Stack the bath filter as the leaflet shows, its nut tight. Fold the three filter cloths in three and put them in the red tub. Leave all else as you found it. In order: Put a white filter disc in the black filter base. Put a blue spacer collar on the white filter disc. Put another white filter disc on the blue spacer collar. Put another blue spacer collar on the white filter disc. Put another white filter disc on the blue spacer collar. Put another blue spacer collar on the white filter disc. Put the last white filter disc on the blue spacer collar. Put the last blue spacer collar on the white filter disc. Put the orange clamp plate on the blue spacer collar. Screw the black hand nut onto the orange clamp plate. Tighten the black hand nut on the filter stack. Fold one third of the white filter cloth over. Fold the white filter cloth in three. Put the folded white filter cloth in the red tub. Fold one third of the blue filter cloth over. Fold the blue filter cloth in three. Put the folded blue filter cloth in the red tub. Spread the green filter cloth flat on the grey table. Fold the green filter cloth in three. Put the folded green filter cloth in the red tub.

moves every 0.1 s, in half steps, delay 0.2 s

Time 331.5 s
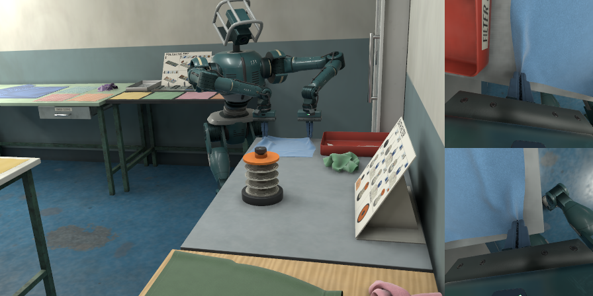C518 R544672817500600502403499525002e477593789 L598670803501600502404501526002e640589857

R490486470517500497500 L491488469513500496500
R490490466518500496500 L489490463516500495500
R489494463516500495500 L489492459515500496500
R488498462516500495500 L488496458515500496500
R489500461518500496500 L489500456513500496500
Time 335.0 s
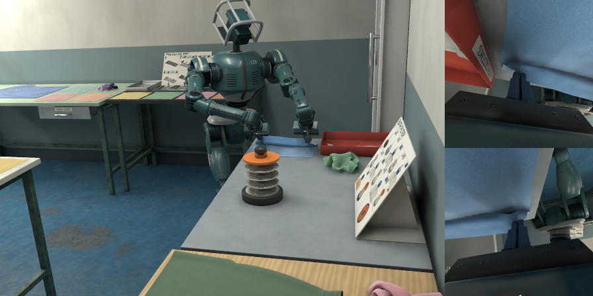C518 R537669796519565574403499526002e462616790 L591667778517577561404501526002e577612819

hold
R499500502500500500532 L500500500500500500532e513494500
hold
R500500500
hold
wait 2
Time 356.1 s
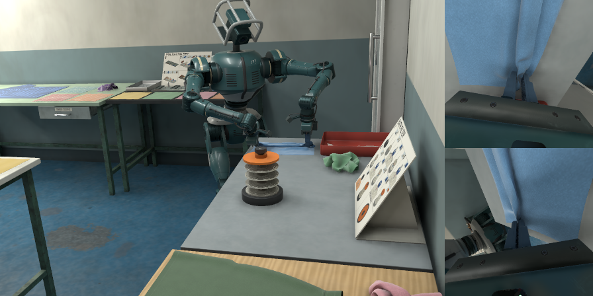C518 R532675793518571568481570432002e458616790 L592675781504599513527486595021e624598837

R502508501 L504500513500500500515
L504500513
R500506500 L503500513e508492506
L503498508e504490506
Re501496498 L502494505
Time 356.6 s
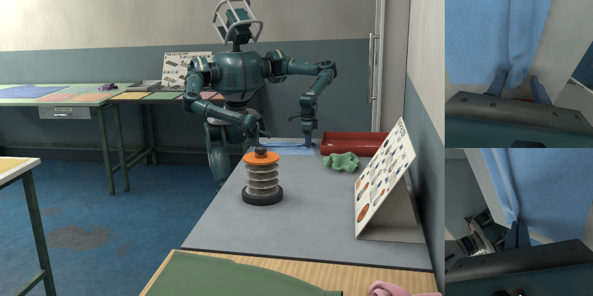C518 R532676793518571568481571432002e459617790 L593675785504599513527487595050e627597839

L501486503
L501480503
L499478502
L495478502498500499500
L486482502496500500500
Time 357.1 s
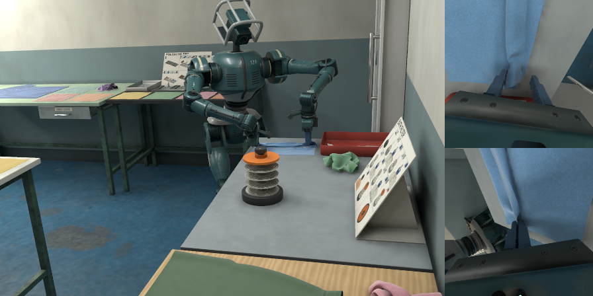C518 R532676793518571568481571432002e459616790 L593672786504599513527486595050e628595841

L477486502494500504500
L469488500491500504500
L462490499489500504500
L462492501487500503500
L463494502489500504500
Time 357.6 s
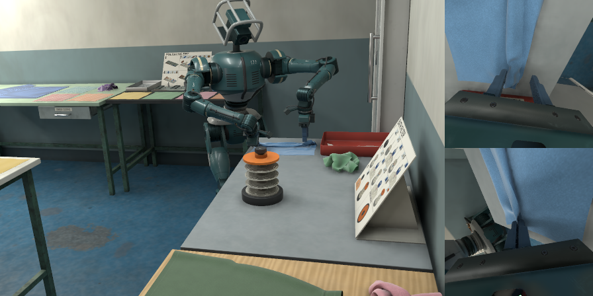C518 R532676793518571568481571432002e459616790 L588667786503600507527492596050e629593841

L473496500492500503500
L482498500
L491498500497500501500
hold
hold
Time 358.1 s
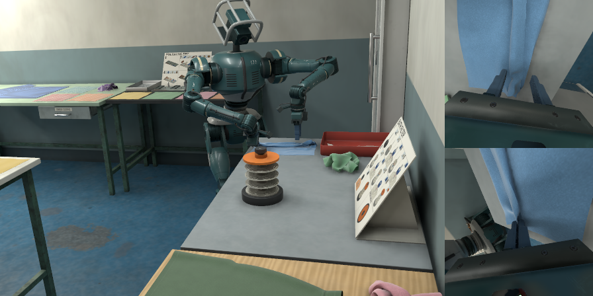C518 R532676793518571568481571432002e459616790 L581666787501600500527500596050e629593841

hold
L494502499497500501504
L483504498495500502500
L465506498492500503500e491498491
L452506498487500504500e491496491
L445506497482500504500
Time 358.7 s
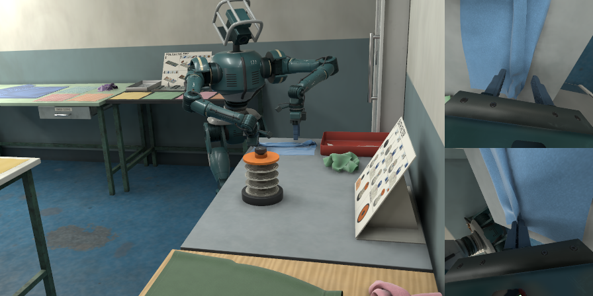C518 R532676793518571568481571432002e459616790 L578666787500600497527503596054e628593841

L443508498482500504500
L441510497484500505500
L445510499484500505500
L458512499487500504500
L469516500489502504500
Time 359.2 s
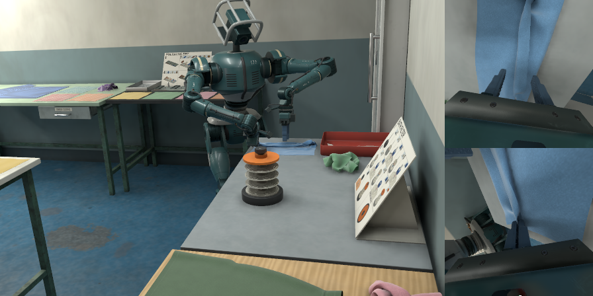C518 R532676793518571568481571432002e459616790 L564668786496598482526519595054e625594837

L482520500
L494520499496500503500
L498516495
L502510492
L502504487
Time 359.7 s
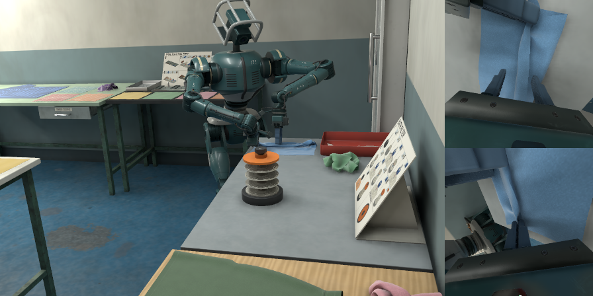C518 R532676793518571568481571432002e459616790 L558673786493597475526526593054e623597836

L504502484e493492496
L505502480e494492495
L506500479e494500495
L508500479
L508502479
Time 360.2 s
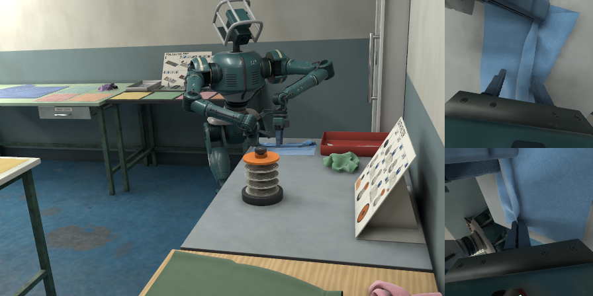C518 R532676793518571568481571432002e459616790 L559674782493597475526526593054e622597835

L509500478498500499500
L509500478
L512500477
L513500479
L514500480
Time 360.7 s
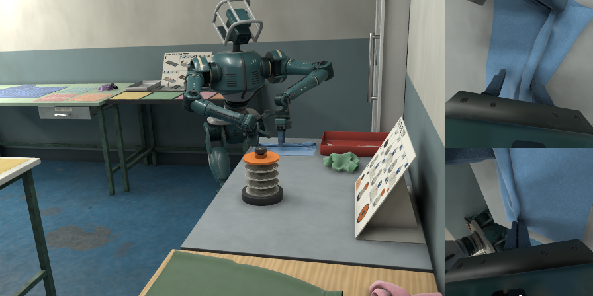C518 R532676793518571568481571432002e459616790 L561673777494596475526526593054e621598834

L513500482
L509500487
L506500492
hold
hold
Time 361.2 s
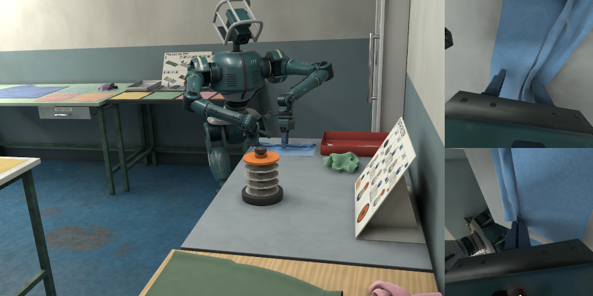C518 R532676793518571568481571432002e459616790 L564673772493596474526526593054e621598834

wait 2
L501496498
L500490500
L502480501
R499504502 L501472503
R500500504497500501500 L505466503
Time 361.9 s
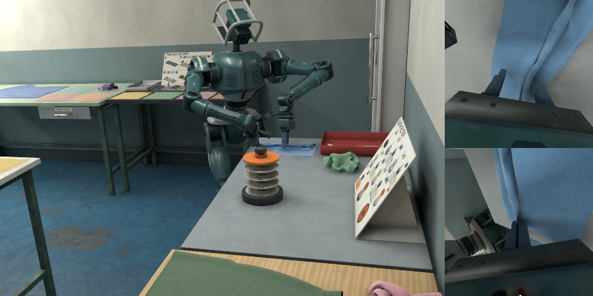C518 R532676793518571568481571432002e459616790 L564672772494596474526526593054e621597834

R502494505494500504500 L511464505503500499500
R503484508489500504500 L521462511505500498500
R504474511485500504500 L531462514508500497500e516472517
R503468513480500504500 L542464514511500496500
R504464513479500507500 L548466515513500497500
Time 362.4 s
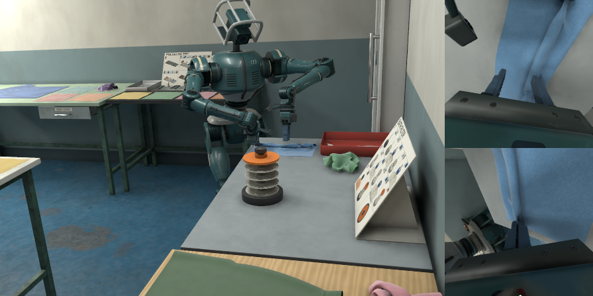C518 R533674794517575564480566428002e457613789 L567663774494597477527524593054e624592837

R504458515477500506500 L552470517513500497500
R506456519477498506500 L554478518513500496500
R504454520474498507500 L557488520513500496500
R504454520474500507500e504442497 L558496523515500496500e512498513
R505452521474500507500 L558502523515500496500e515494519
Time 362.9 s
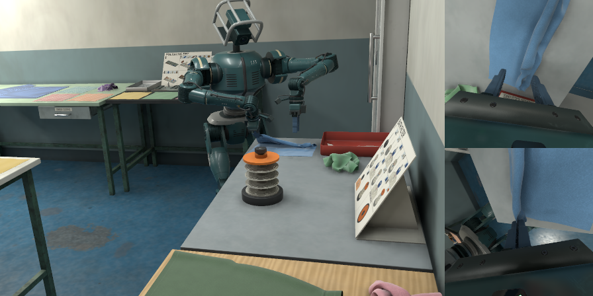C518 R534664798512587548477549416002e455601788 L580655779497599488527513595054e630588843

R505452521474500507500 L551502519513500496500
R504450518474500507500 L540502514509500496500
R503448517474500507500 L527502509506500496500
R504448515474500507500 L513502505
R502448514474500507500
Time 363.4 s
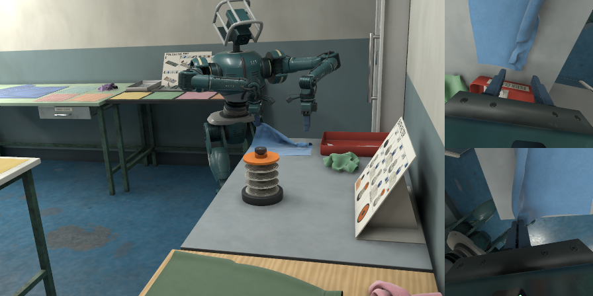C518 R535651803506597525475526407002e457586788 L593655783500600498527501596054e633588847

R502448514474500507500 L500500500
R501454512477500506500
R502466510484500505500e516456513
R502478505489500504500e511468510
R501488503e506484505
